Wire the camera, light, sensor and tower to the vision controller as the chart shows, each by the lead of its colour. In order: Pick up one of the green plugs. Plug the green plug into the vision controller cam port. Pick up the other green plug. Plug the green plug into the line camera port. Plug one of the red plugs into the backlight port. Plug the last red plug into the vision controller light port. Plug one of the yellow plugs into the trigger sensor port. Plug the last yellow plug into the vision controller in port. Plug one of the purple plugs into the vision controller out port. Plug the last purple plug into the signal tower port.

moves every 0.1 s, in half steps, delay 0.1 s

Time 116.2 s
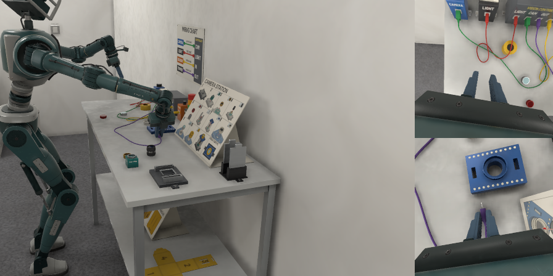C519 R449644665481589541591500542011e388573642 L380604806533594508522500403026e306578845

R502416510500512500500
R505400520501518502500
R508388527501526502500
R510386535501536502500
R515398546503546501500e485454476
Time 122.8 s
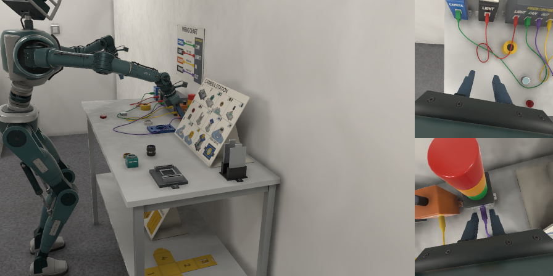C519 R474631710544588519539500408025e393560656 L380604807533594508522500403044e306578845

R451424481e479448441
R431434470500500500540
R419446465500500500540
R417458464498500501540
R426466469499500503540
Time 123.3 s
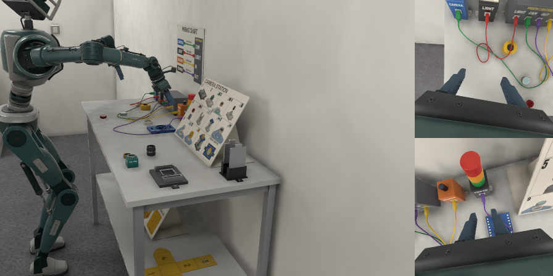C519 R460613704545587519539500408037e387549639 L380604807533594508522500403079e306578845

R437468474501500502534
R448470478e471488461
R457474483
R467478487498500501500
R478484490
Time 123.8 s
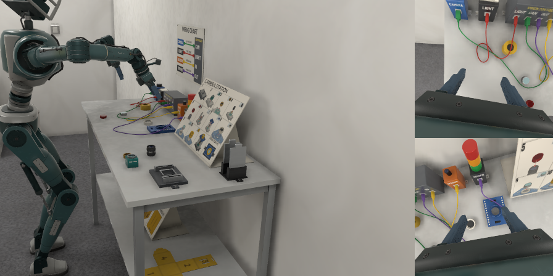C519 R444605698545587519539500408080e378546626 L380604807533594508522500403079e306578845

R487492495
hold
R499500498
hold
hold
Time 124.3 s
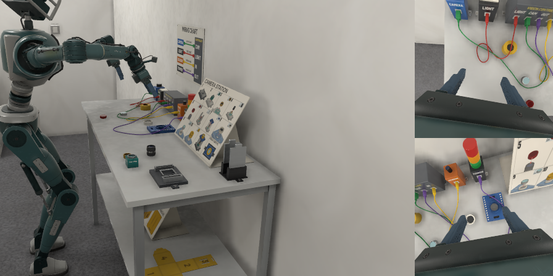C519 R441602696544588518539500408080e376546623 L380604807533594508522500403079e306578845

hold
hold
hold
hold
hold
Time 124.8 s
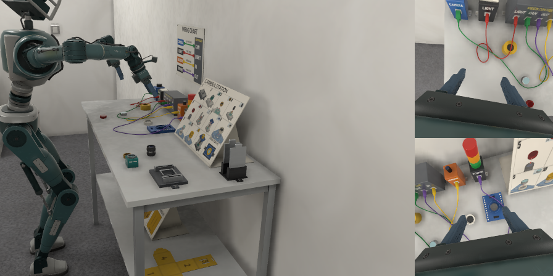C519 R441602696544588518539500408080e376546623 L380604807533594508522500403079e306578845

done
